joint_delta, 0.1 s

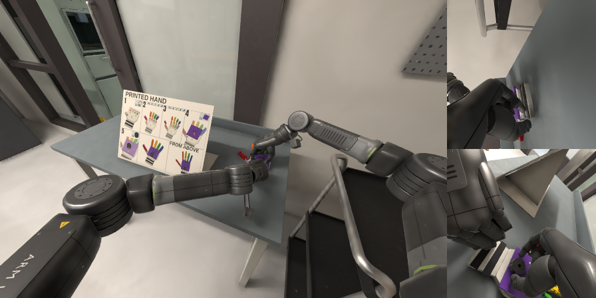R joints 93 59 -87 81 112 -61 -44, 560 -300 39, 0 0 -100, 51 86 0, 21, tips 14 23 124, 16 72 125, 7 45 63, -10 43 56, -22 42 51. L joints 86 -5 -92 85 31 -52 3, 509 -238 24, 72 -1 -69, 0 100 -1, 5, tips 15 -32 125, 15 -62 125, 6 -44 74, -10 -40 66, -21 -40 60. Torso joints 213. Base. Head -14 32. Camera 141 -24 471, 76 -20 -62, -24 -97 3

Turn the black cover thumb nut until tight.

R479423545356578328220501t501498501i499500500m500498506r500498503l501498504 L500499498497506500497501t501500500i500498501m500500500r500500500l500500500 B500500500
